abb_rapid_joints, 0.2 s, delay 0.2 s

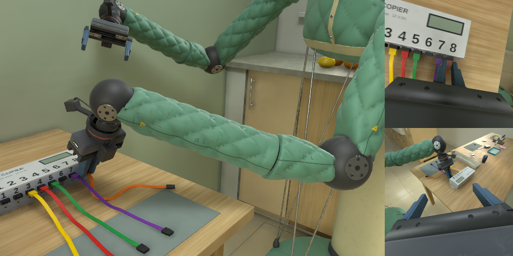R joints 30 31 -24 103 -91 72 -64, 786 -122 270, 14 87 -47, 97 -2 25, 110. L joints 21 11 -10 92 34 -86 142, 843 177 41, 31 -39 -86, -79 -62 0, 13. Torso joints 801. Camera 785 938 402, -23 -92 -33, -97 23 2
T_ROB_R: MoveAbsJ [30.2,31.4,-23.9,102.9,-91.1,72.3,-64.1], vmax, fine, tool0;
T_ROB_R: g_MoveTo 110.0;
T_ROB_L: MoveAbsJ [21.1,11.3,-10.2,91.6,34.0,-86.1,141.9], vmax, fine, tool0;
T_ROB_L: g_MoveTo 12.6;
Set_torso [801.1];

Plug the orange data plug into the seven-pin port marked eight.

T_ROB_R: MoveAbsJ [30.2,31.5,-23.9,102.8,-91.1,72.3,-64.1], vmax, fine, tool0;
T_ROB_L: MoveAbsJ [21.2,11.2,-10.3,91.5,33.9,-86.2,141.9], vmax, fine, tool0;
T_ROB_L: g_MoveTo 27.6;
